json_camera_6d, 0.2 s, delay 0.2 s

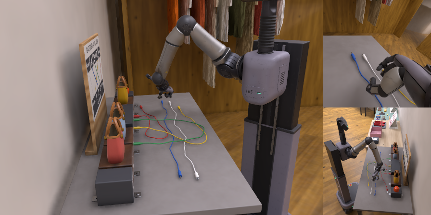R 11 -55 1540, -26 70 66, 80 -23 55, 12, tips 15 22 91, 14 57 91, 6 36 62, -8 34 55. Base. Camera 562, -4 -94 -35
{"arm": {"position": [0.011, -0.055, 1.540], "rotation": [-0.544, -0.671, 0.504, 0.800, -0.231, 0.554], "gripper": 0.012, "thumb": [0.015, 0.022, 0.091], "index": [0.014, 0.057, 0.091], "middle": [0.006, 0.036, 0.062], "ring": [-0.008, 0.034, 0.055]}, "base": [0.000, 0.000, 0.000]}

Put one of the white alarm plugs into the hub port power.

{"arm": {"position": [0.054, -0.061, 1.632], "rotation": [-0.203, -0.747, 0.633, 0.977, -0.108, 0.185], "gripper": 0.013, "thumb": [0.014, 0.022, 0.091], "index": [0.015, 0.057, 0.092], "middle": [0.006, 0.036, 0.062], "ring": [-0.008, 0.034, 0.056]}, "base": [0.000, 0.000, 0.000]}
